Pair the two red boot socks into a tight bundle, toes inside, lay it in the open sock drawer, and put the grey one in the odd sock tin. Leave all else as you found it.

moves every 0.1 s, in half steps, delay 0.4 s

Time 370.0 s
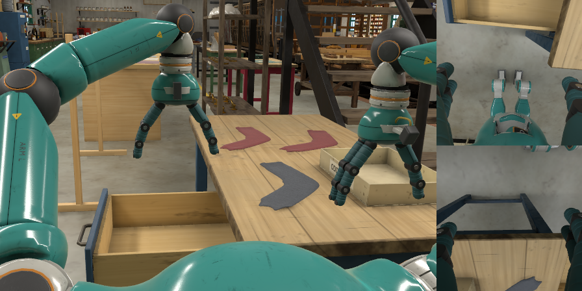C514 R572563425500600500402501481126t500425646i512574647m488574647e627526379 L482556457500600500598500518126t500575645i512426647m488426647e432526410

hold
R500494500e498490493 L501494498
R501482498e491470481 L501480498e501498509
R501466496e487450473 L501464498502500501500e505494512
R501454498502500501500e482440469 L501454498e508482509
R500450500e481438473 L501448498e513468500
R500452500e481442480 L500452500e510460495
R499456502e484446483 L499458502e509458492
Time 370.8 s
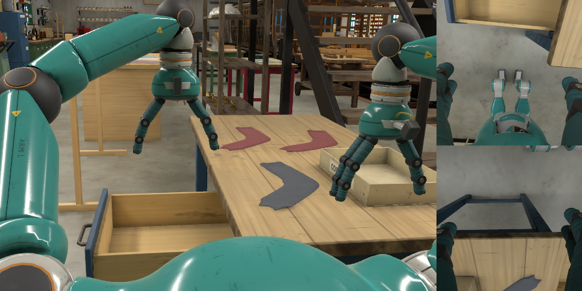C514 R572562424500600500402501481126t500425646i512574647m488574647e626523377 L482553457500600500598500518126t500575645i512426647m488426647e433525410

R500464500e488450486 L499464502e506462494
R500464500e488450486 L499464502e506462495
R499460502e484448485 L499462502e506460495
R499466502e486450490 L499468502e504464495
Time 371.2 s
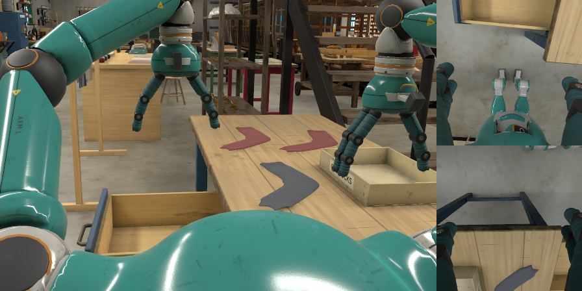C514 R572550424500600501402500481126t500425646i512574647m488574647e622510371 L482541457499600501598500519126t500575645i512426647m488426647e435519411

R499482502498500499500e497464497 L499482502e499474498
Re499484502 L501496502498500499500
hold
hold
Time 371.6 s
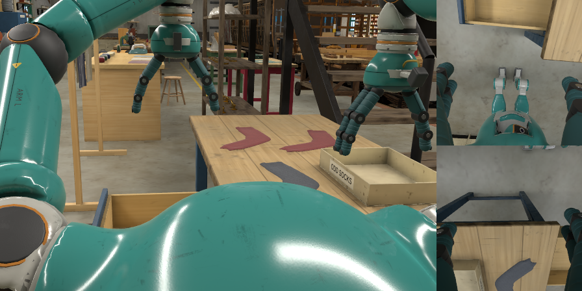C514 R572541424500600501402500481126t500425646i512574647m488574647e619498368 L482533457499600500598500519126t500575645i512426647m488426647e436510409

hold
hold
L500500500
B501502499
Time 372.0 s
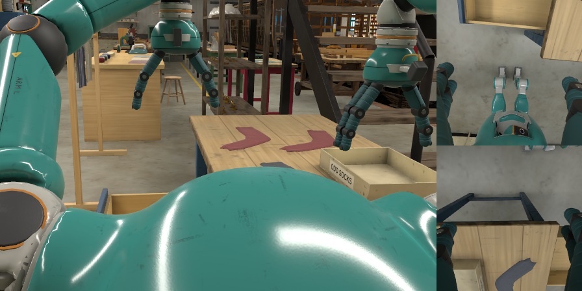C514 R572540425501600500402501481126t500425646i512574647m488574647e619493368 L482532457500600499598500519126t500575645i512426647m488426647e436507409

B502504498
B503506498
B503507497
B504509496
B506511495
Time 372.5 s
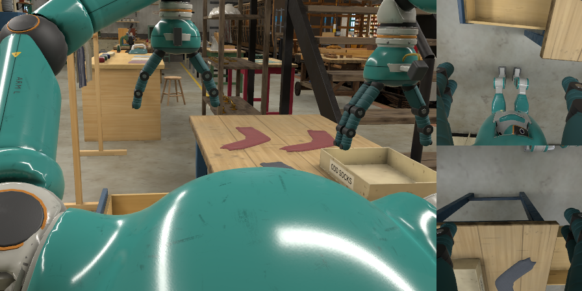C514 R572540424500600500402501481126t500425646i512574647m488574647e618493368 L482532457500600500598500519126t500575645i512426647m488426647e436507410

B507513495
R499500502 B507515494
B508517493
B509519492
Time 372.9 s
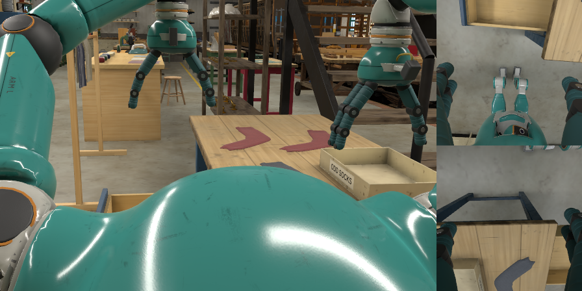C514 R569540425500600500402500482126t500425646i512574647m488574647e615493368 L480532459500600500598500518126t500575645i512426647m488426647e434507411

B510521491
B511522490
B511523490
B512525490
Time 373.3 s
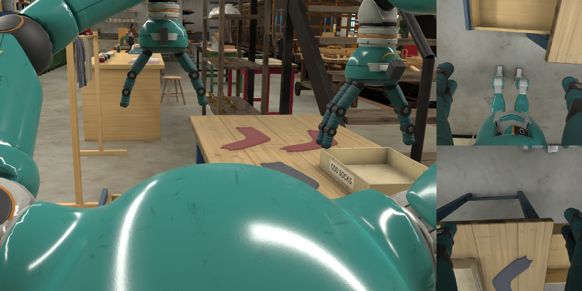C514 R565540426500600500401501484126t500425646i512574647m488574647e609494368 L476532461500600500599500516126t500575645i512426647m488426647e428507415

B513527489
B514528488
B515529487
B515530487
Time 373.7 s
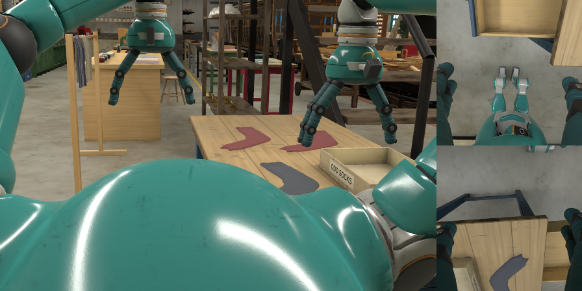C514 R557540427500600500401500487126t500425646i512574647m488574647e600494368 L468532465500600500599500513126t500575645i512426647m488426647e420507420

B515532487
B516533486
B517534485
B518535485
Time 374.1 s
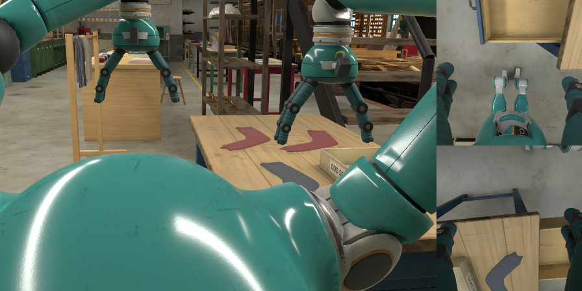C514 R547540430500600500400500491126t500425646i512574647m488574647e588494369 L460532471500600500600500509126t500575645i512426647m488426647e411507427

B518536485
B518537485
B518538484
B519538484
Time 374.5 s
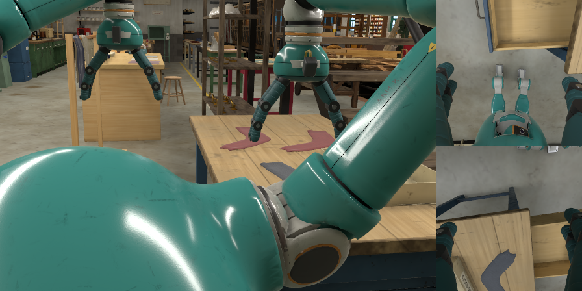C514 R537540432500600500400500494126t500425646i512574647m488574647e574494370 L452532476500600500600500506126t500575645i512426647m488426647e399507436

B519538483
B519539483
B520540483
B520540484
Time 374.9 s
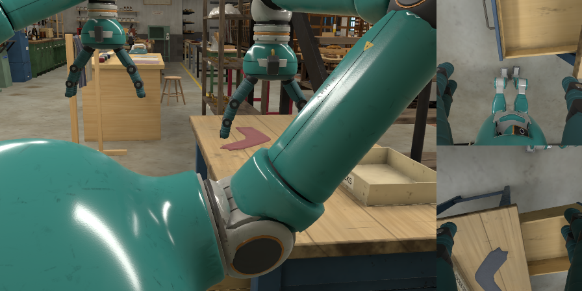C514 R523540437500600500400500500126t500425646i512574647m488574647e559494372 L440532486500600500600500500126t500575645i512426647m488426647e387507447

B520540484
B520539483
B520539482
B519540483
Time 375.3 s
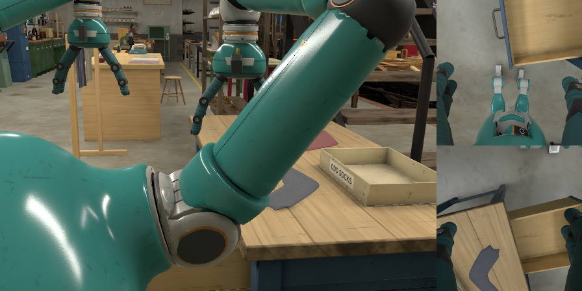C514 R512540441500600500400500504126t500425646i512574647m488574647e542494376 L432532493499600500600501496126t500575645i512426647m488426647e375507459

B519540484
B519539484
B520539483
B519538483
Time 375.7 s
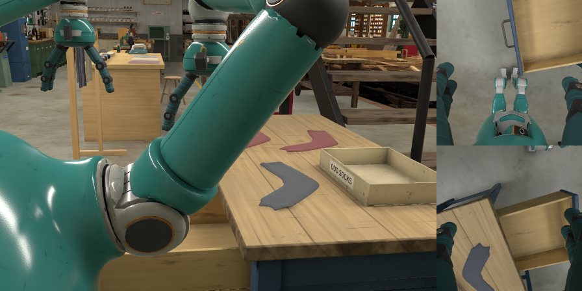C514 R497540448500600500401500510126t500425646i512574647m488574647e526494380 L420532505500600500599500490126t500575645i512426647m488426647e363507472

B519537484
B518537485
B518536485
B517535485
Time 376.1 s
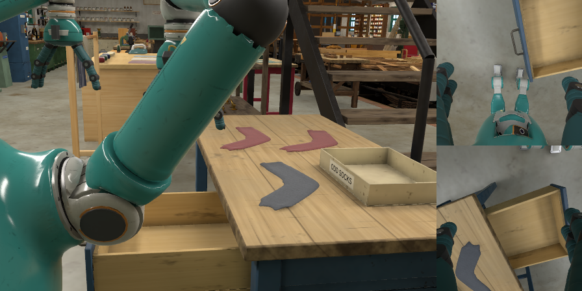C514 R484540454501600500401500515126t500425646i512574647m488574647e510494385 L410532515500600500599500485126t500575645i512426647m488426647e352507485

B517534485
B517534486
B516533486
B515531487
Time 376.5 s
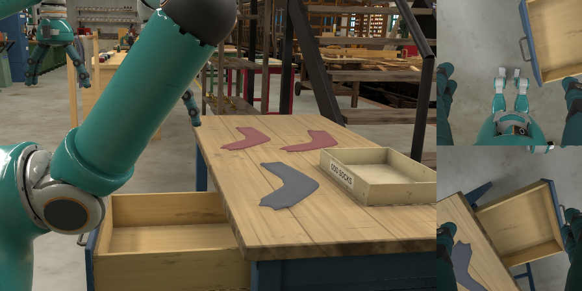C514 R473540460501600500402500520126t500425646i512574647m488574647e495494390 L402532525500600500598500480126t500575645i512426647m488426647e342507498

B514529487
B514528488
B514527489
B513526489
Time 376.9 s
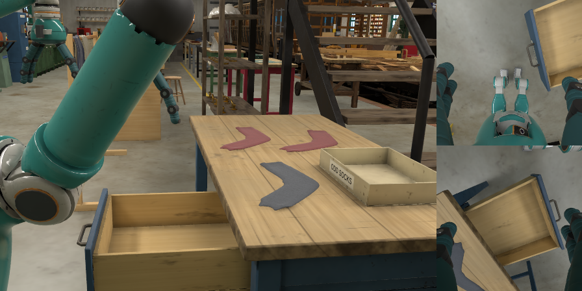C514 R463540467501600500403501524126t500425646i512574647m488574647e481494396 L395532535500600500597500476126t500575645i512426647m488426647e333507510

L500500500 B512524490
B511522491
B510521491
B509519491
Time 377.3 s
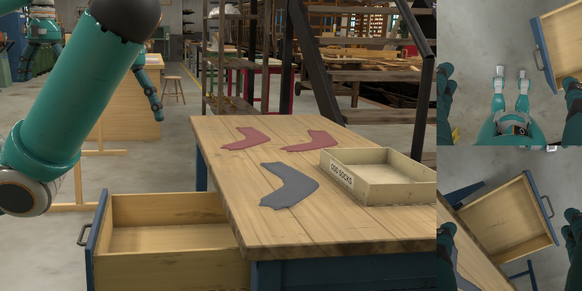C514 R455540472501600500404500528126t500425646i512574647m488574647e471494401 L390532542499600500596500472126t500575645i512426647m488426647e327507521

B508517493
B507516494
B507514494
B506512495
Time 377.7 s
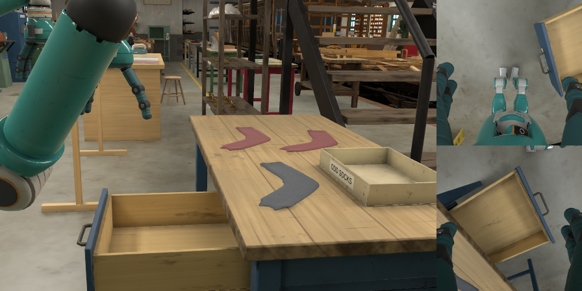C514 R449540477501600500405501530126t500425646i512574647m488574647e462494406 L385532549500600500595500470126t500575645i512426647m488426647e322507529

B505510496
B504508497
B503506497
B502504498
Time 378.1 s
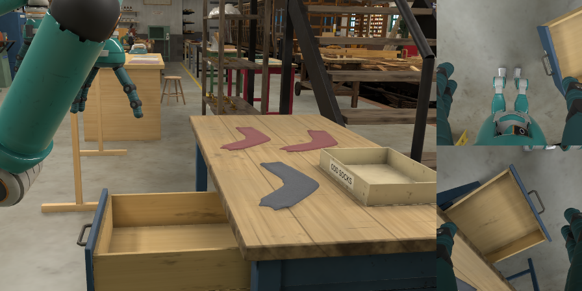C514 R443540481501600500406501533126t500425646i512574647m488574647e456494409 L381532554500600500594500467126t500575645i512426647m488426647e318507535

hold
hold
B502502498
B504504496
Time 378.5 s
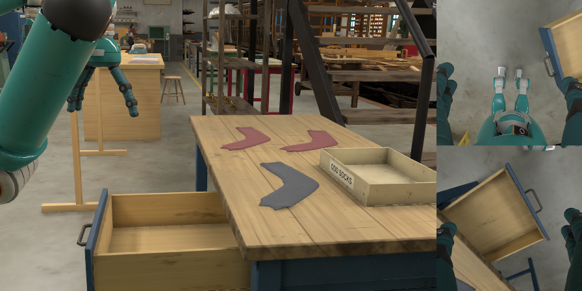C514 R441540483501600500406501534126t500425646i512574647m488574647e453494411 L380532557500600500594500466126t500575645i512426647m488426647e317507539

B506506494
B508508492
B511511490
B513512488
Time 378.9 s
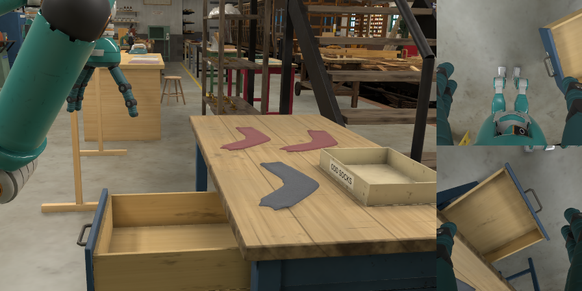C514 R441540483501600500406501534126t500425646i512574647m488574647e452494411 L380532557499600500594500466126t500575645i512426647m488426647e317507539

B515514486
B517516484
B519518483
B521519481
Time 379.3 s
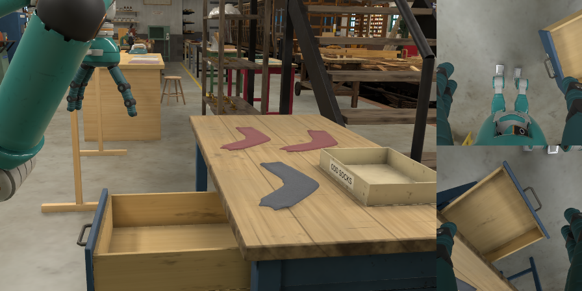C514 R440540485501600500407500536126t500425646i512574647m488574647e450494413 L381532561499600500593501464126t500575645i512426647m488426647e317507545

B522520479
B524522477
B526524476
B528526475
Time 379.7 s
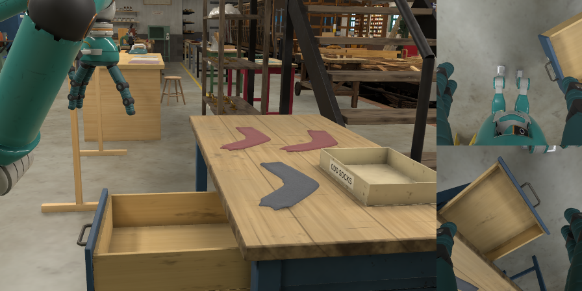C514 R439540490501600500409500541126t500425646i512574647m488574647e445494417 L383532568499600500591500459126t500575645i512426647m488426647e319507555

B530528473
B531529471
B533529470
B534530469
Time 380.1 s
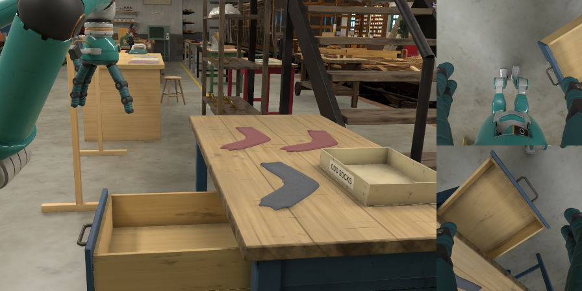C514 R437540497501600500412500547126t500425646i512574647m488574647e438494423 L387532579499600500588500453126t500575645i512426647m488426647e322507570

B536532467
B537533466
B538534465
B539535465
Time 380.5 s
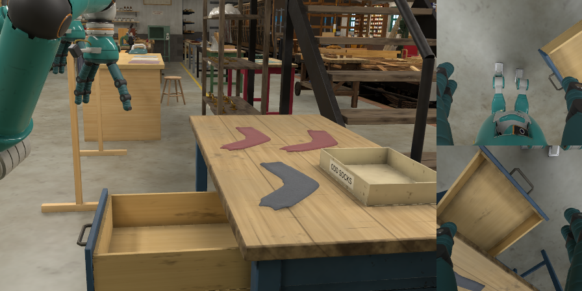C514 R436540506501600500416500554126t500425646i512574647m488574647e431494433 L393532592499600500584500446126t500575645i512426647m488426647e328507589

B540536464
B540537463
B541537462
B542537461
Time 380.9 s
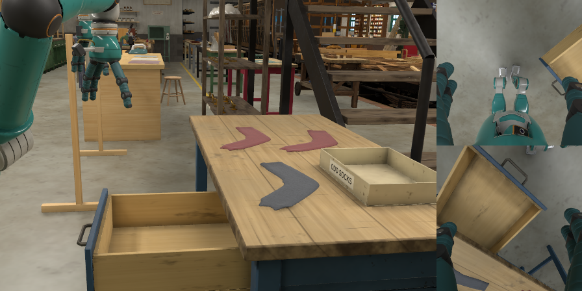C514 R436540516501600500422500563126t500425646i512574647m488574647e423494444 L402532606499600500578500437126t500575645i512426647m488426647e336507610

B543538461
B543538461
B543538461
B543539461
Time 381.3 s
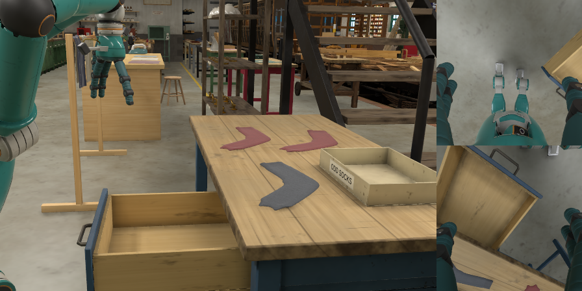C514 R436540528501600500430500571126t500425646i512574647m488574647e415494458 L413532621499600500570500429126t500575645i512426647m488426647e348507632

B543539461
B543538461
B543538461
B543538461
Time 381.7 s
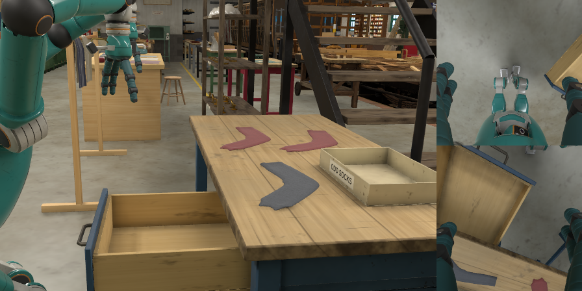C514 R439540540501600500439500579126t500425646i512574647m488574647e409494473 L427532635499600500561500421126t500575645i512426647m488426647e364507654

B542538461
B541537462
R500500500 B541537463
B540536464
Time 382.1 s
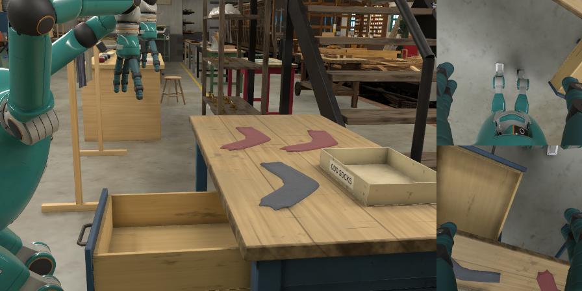C514 R442540552501600500449500586126t500425646i512574647m488574647e405494488 L442532648499600500551500414126t500575645i512426647m488426647e382507674

B539535464
B538534465
B537533466
B536532467
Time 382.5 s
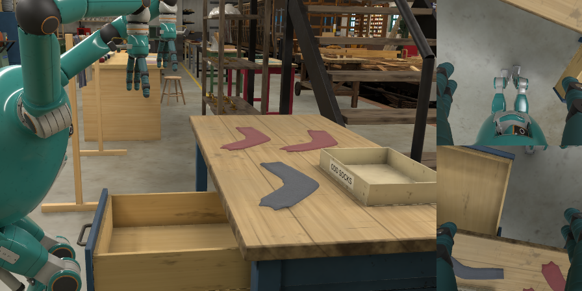C514 R447540563501600500459500591126t500425646i512574647m488574647e403494504 L459532658499600500541500409126t500575645i512426647m488426647e402507691

B535532468
B533531469
B532529471
B530527472
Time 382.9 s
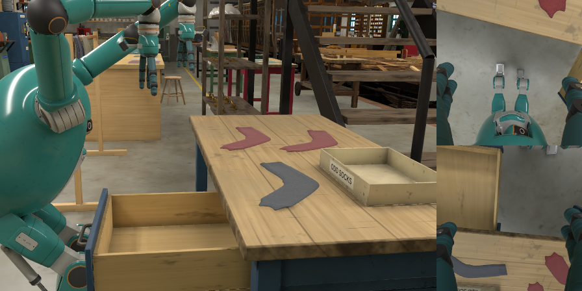C514 R452540571500600500468500595126t500425646i512574647m488574647e403494519 L473532665499600500532500405126t500575645i512426647m488426647e421507705

B528526474
B527525475
B525523477
B523521479
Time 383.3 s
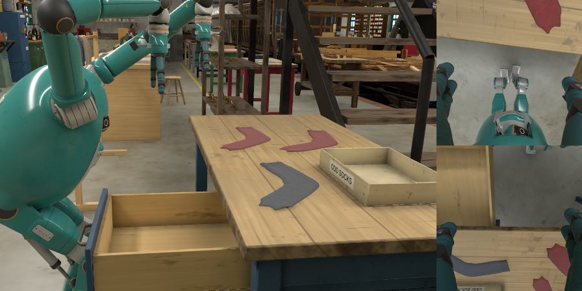C514 R458540579500600500478501597126t500425646i512574647m488574647e403494532 L487532671499600500522500403126t500575645i512426647m488426647e440507715

B522520480
B520518482
B517516484
B515514486
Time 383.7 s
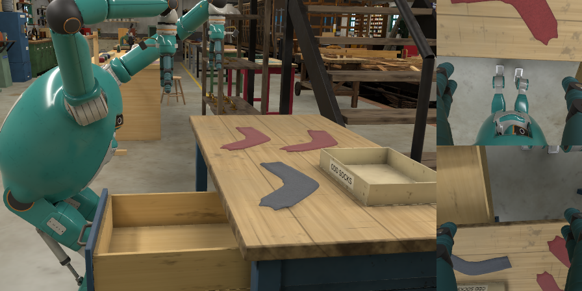C514 R464540586500600499486501599126t500425646i512574647m488574647e405494542 L501532674500600500514500401126t500575645i512426647m488426647e456507722

B513513487
B511511489
B509509491
B507507494
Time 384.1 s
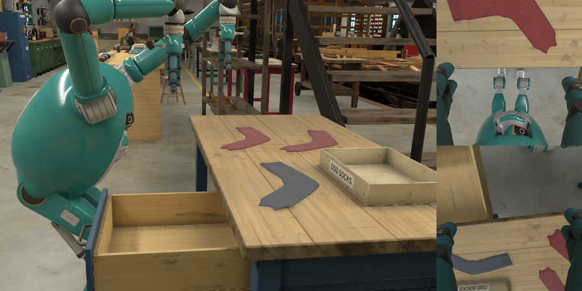C514 R469540590500600499492501600126t500425646i512574647m488574647e407493549 L511532676499600500508500400126t500575645i512426647m488426647e468507726

B505504496
B503502497
hold
hold
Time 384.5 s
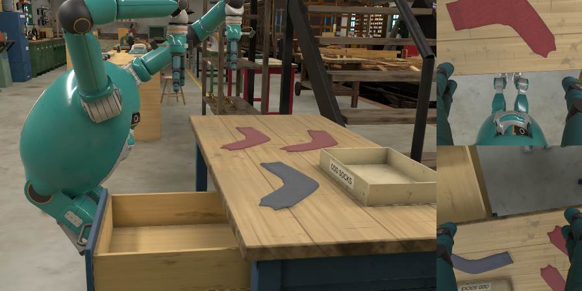C514 R471540592500600499495501600126t500425646i512574647m488574647e408493554 L516532677500600500505500400126t500575645i512426647m488426647e475507728

hold
hold
hold
B502500499
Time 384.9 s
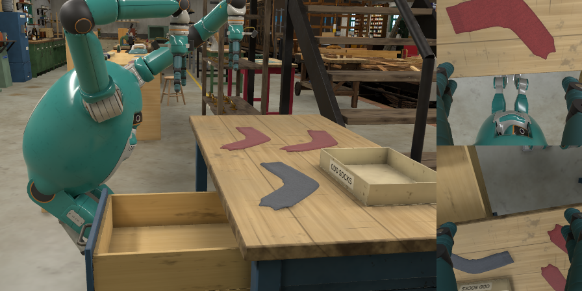C514 R472540593500600499496501600126t500425646i512574647m488574647e408493555 L517532677500600500504500400126t500575645i512426647m488426647e477507729

B512502494
B526504487
B540505481
B550506476
B556507473
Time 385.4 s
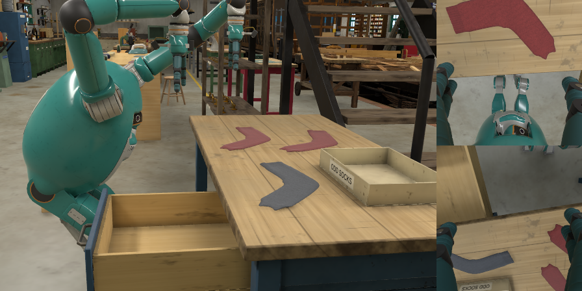C514 R471540593500600499496501600126t500425646i512574647m488574647e409493555 L517532677500600500504500400126t500575645i512426647m488426647e477507729

B556507473
B551506476
B542505480
B529504486
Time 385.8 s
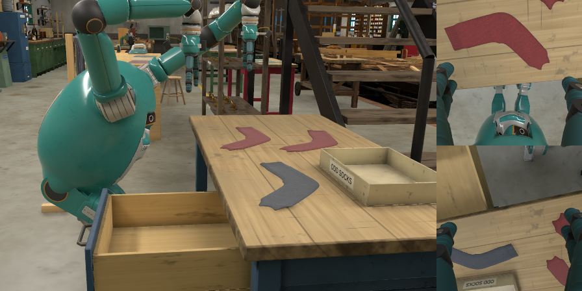C514 R483540591500600499502501600126t500425646i512574647m488574647e418494556 L534532672500600500498500400126t500575645i512426647m488426647e496507726

B513502493
hold
hold
hold
